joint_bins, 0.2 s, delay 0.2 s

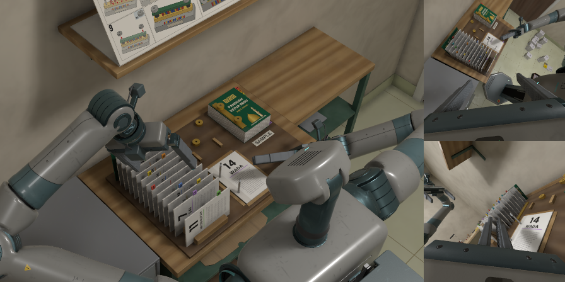R joints 40 86 -85 118 31 41 -100, 452 -282 129, 47 88 1, 50 -25 -82, 13. L joints 108 42 -65 121 125 -86 41, 416 85 419, -4 -45 -89, -74 -59 33, 128. Torso joints 732. Base. Camera -319 631 1512, 49 -46 -74, -65 -76 5

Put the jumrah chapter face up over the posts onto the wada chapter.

159 109 119 113 84 135 151 25 128 128 128 128 128 128 128 255 128 128 128 128
